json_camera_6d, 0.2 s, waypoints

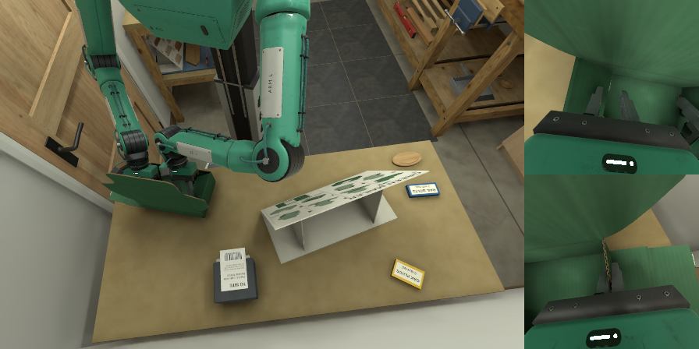R -426 78 957, -3 88 48, -99 -11 12, 2. L -265 68 903, 6 84 53, -98 -6 20, 32. Base. Camera 876, -6 -46 -89
{"right": {"position": [-0.426, 0.078, 0.957], "rotation": [-0.158, 0.472, -0.868, -0.987, -0.105, 0.122], "gripper": 0.002}, "left": {"position": [-0.265, 0.068, 0.903], "rotation": [-0.200, 0.534, -0.821, -0.978, -0.061, 0.198], "gripper": 0.032}, "base": [0.000, 0.000, 0.000]}

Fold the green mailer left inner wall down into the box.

{"right": {"position": [-0.428, 0.081, 0.964], "rotation": [-0.160, 0.477, -0.864, -0.986, -0.110, 0.122], "gripper": 0.001}, "left": {"position": [-0.261, 0.081, 0.917], "rotation": [-0.197, 0.536, -0.821, -0.976, -0.025, 0.218], "gripper": 0.032}, "base": [0.000, 0.000, 0.000]}
